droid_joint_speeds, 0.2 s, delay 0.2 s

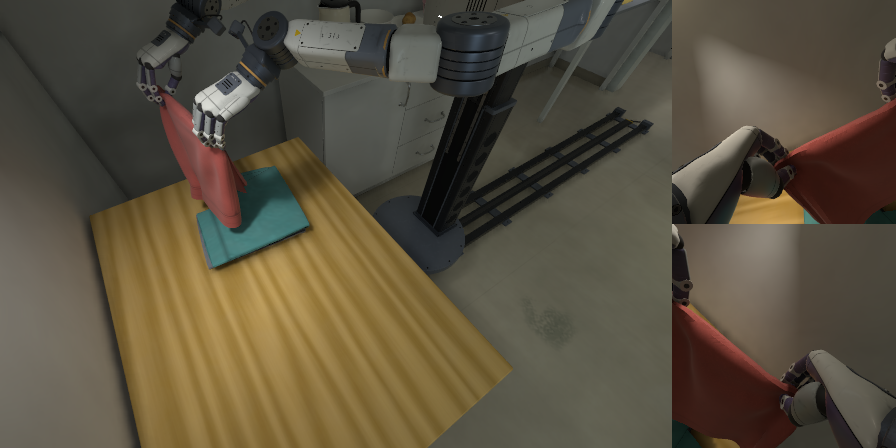R joints 83 37 -82 65 65 -42 23, 790 -240 309, 25 5 -97, 95 20 26, 2, tips 9 45 121, 19 61 125, 3 65 126, -13 57 123, -28 57 109. L joints 90 6 -97 65 40 -63 90, 750 -40 311, 31 -11 -94, -94 -19 -28, 0, tips 23 -46 122, 23 -63 127, 4 -57 125, -11 -47 119, -28 -54 109. Torso joints 760. Base. Camera 837 534 706, -34 -51 -79, -83 55 1

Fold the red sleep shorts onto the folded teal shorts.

[-0.04, -0.14, 0.00, 0.02, -0.51, -0.11, 0.60, 1.00, 0.000, 0.000, 0.000, 0.000, 0.000, 0.000, 0.000, 0.000, 0.000, 0.000, 0.000, 0.000, 0.000, 0.000, 0.000, -0.05, 0.10, 0.03, -0.22, 0.04, 0.49, -0.37, 1.00, 0.000, 0.000, 0.000, 0.000, 0.000, 0.000, 0.000, 0.000, 0.000, 0.000, 0.000, 0.000, 0.000, 0.000, 0.000, 0.000, 0.000, 0.000, 0.00]
